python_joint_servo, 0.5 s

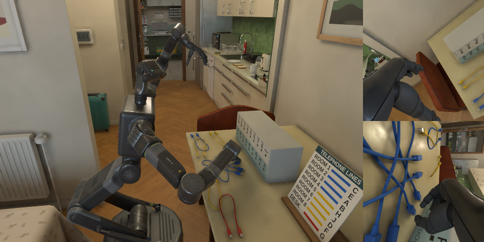R joints 64 50 -56 103 95 -49 -90, 556 -121 825, 66 25 -70, -36 93 0, 8, tips 15 31 124, 15 63 125, 6 43 74, -10 40 66, -21 39 60. L joints 155 52 -83 88 101 -112 38, 399 298 1266, 0 0 -100, -100 0 0, 96, tips 15 12 123, 21 -106 124, 4 -106 125, -13 -107 122, -28 -104 102. Torso joints 180. Base. Camera 136 -1223 1557, 10 91 -40, 99 -11 -2
right.servo_j([1.123, 0.866, -0.981, 1.795, 1.652, -0.856, -1.565])
right.gripper.move(0.008)
right.move_thumb(0.015, 0.031, 0.124)
right.move_index(0.015, 0.063, 0.125)
right.move_middle(0.006, 0.043, 0.074)
right.move_ring(-0.010, 0.040, 0.066)
right.move_little(-0.021, 0.039, 0.060)
left.servo_j([2.703, 0.913, -1.441, 1.530, 1.763, -1.956, 0.668])
left.gripper.move(0.096)
left.move_thumb(0.015, 0.012, 0.123)
left.move_index(0.021, -0.106, 0.124)
left.move_middle(0.004, -0.106, 0.125)
left.move_ring(-0.013, -0.107, 0.122)
left.move_little(-0.028, -0.104, 0.102)
torso.move(0.180)
base.move(0.000, 0.000, 0.000)

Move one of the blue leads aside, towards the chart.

right.servo_j([1.044, 0.874, -0.970, 1.800, 1.648, -0.771, -1.670])
right.gripper.move(0.009)
right.move_thumb(0.015, 0.030, 0.125)
right.move_index(0.015, 0.064, 0.125)
right.move_ring(-0.010, 0.040, 0.065)
